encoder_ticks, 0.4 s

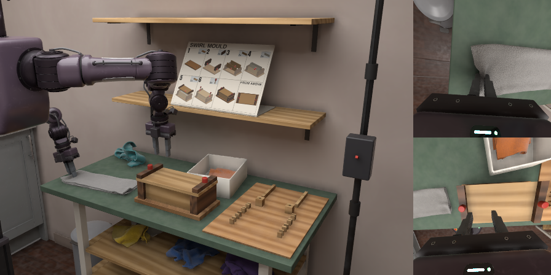R joints 92 56 -108 98 -71 -4 -48, 491 -289 1067, 7 0 -100, 0 -100 0, 43. L joints 55 45 -91 77 -50 -4 -59, 470 206 880, 3 -27 -96, 9 -96 28, 9. Torso joints 932. Base. Camera -702 -1145 1588, 84 46 -30, 48 -88 0
3094,2684,819,3166,1245,2002,1497,43,2670,2556,1018,2919,1482,2001,1373,9,932,0,0,2048

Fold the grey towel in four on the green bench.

3094,2685,820,3167,1245,2002,1498,43,2717,2549,1031,2998,1394,1930,1461,5,932,0,0,2048
